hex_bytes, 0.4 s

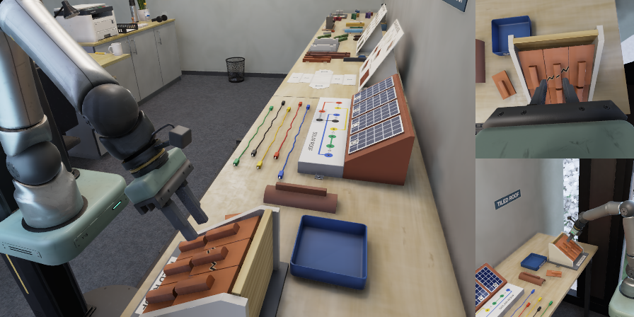R -93 366 429, 46 87 -15, -32 1 -95, 31. Camera 542, -3 49 87, 100 6 0

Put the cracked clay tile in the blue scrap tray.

7E684F8D17EF8167F6B6D
